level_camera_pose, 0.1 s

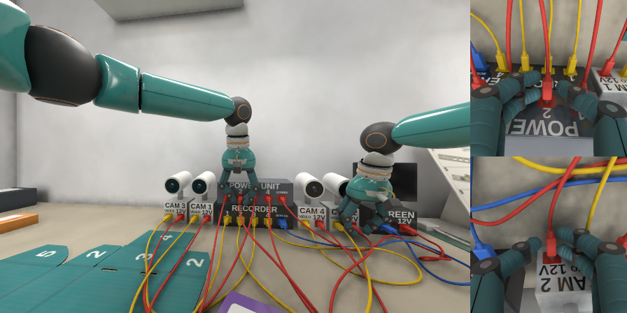R 321 187 405, 2 96 28, -99 -1 12, 17, tips 0 -17 145, 12 17 146, -12 17 147. L 13 119 443, 3 97 25, -99 0 12, 17, tips 0 18 145, 12 -17 146, -12 -16 146. Base. Head 7 0. Camera 1063, 0 0 100, 100 0 0
R580547351502596528401499512017t500500500i500500500m500500500 L503530361503597525401500512017t500500500i500500500m500500500 B500500500 E500500

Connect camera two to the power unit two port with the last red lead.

Rt500501500i500498500m500498500 L503530361503597525401500512018t500499500i500501500m500501500
